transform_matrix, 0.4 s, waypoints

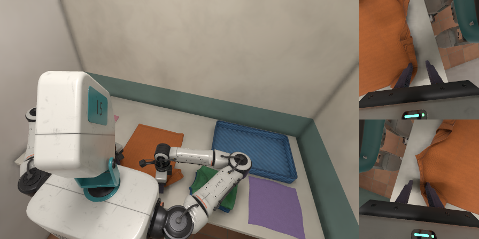R 272 -114 26, -7 0 -100, 97 23 -6, 45. L 272 143 26, -7 0 -100, -97 23 6, 45. Base. Camera -123 -249 887, 71 13 -69, 25 -97 7
right matrix: -0.225 0.972 -0.066 0.272 0.974 0.226 0.000 -0.114 0.015 -0.064 -0.998 0.026; gripper: 0.045
left matrix: -0.226 -0.972 -0.067 0.272 -0.974 0.227 -0.002 0.143 0.017 0.065 -0.998 0.026; gripper: 0.045
base: 0.000 0.000 0.000

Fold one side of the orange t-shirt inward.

right matrix: -0.221 0.956 -0.190 0.230 0.974 0.225 -0.002 -0.120 0.041 -0.186 -0.982 0.028
left matrix: -0.221 -0.955 -0.199 0.231 -0.974 0.225 0.001 0.149 0.043 0.194 -0.980 0.029
